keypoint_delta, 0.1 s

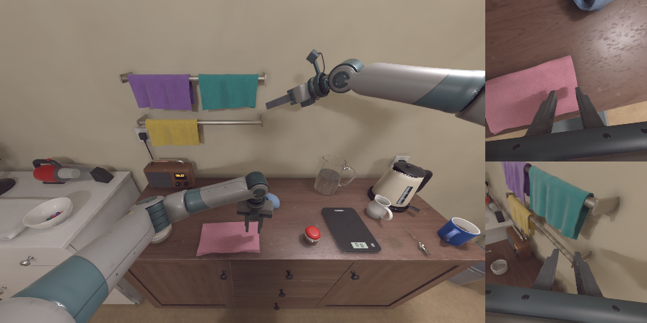R 117 181 650, -61 46 64, 70 -5 71, 30. L 44 629 395, -1 100 2, 99 1 -12, 38. Base. Head 0 35. Camera 802, 0 58 82, 100 0 0

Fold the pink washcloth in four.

R492476520498491504500495502 L516504504502499502501500489 B500500500 E499500
